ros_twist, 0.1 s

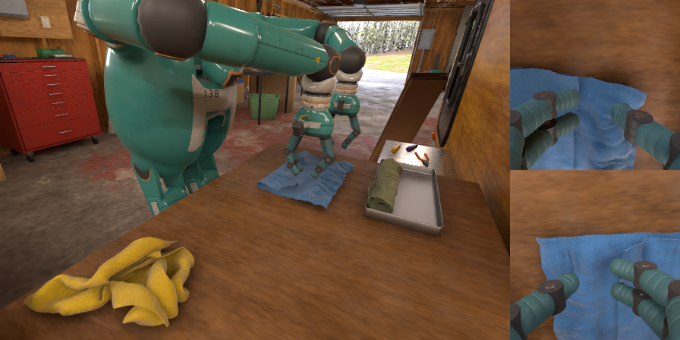R 453 -68 877, -1 0 -100, -100 1 1, 26, tips 0 -22 145, 12 21 147, -12 21 147. L 452 181 878, 0 -1 -100, 100 -1 0, 26, tips 0 22 145, 12 -21 147, -12 -21 147. Base. Camera 653 -637 1138, -47 78 -41, 85 53 3

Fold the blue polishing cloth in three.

right_twist: {linear: {x: 0.071, y: -0.011, z: -0.039}, angular: {x: 0.00, y: 0.00, z: 0.00}}
right_gripper: {position: 0.025}
right_thumb: {thumb_x: 0.000, thumb_y: 0.000, thumb_z: 0.000}
right_index: {index_x: 0.000, index_y: 0.000, index_z: 0.000}
right_middle: {middle_x: 0.000, middle_y: 0.000, middle_z: 0.000}
left_twist: {linear: {x: 0.054, y: -0.017, z: -0.040}, angular: {x: 0.00, y: 0.00, z: 0.00}}
left_gripper: {position: 0.026}
left_thumb: {thumb_x: 0.000, thumb_y: 0.000, thumb_z: 0.000}
left_index: {index_x: 0.000, index_y: 0.000, index_z: 0.000}
left_middle: {middle_x: 0.000, middle_y: 0.000, middle_z: 0.000}
cmd_vel: {linear: {x: 0.000, y: 0.000}, angular: {z: 0.00}}
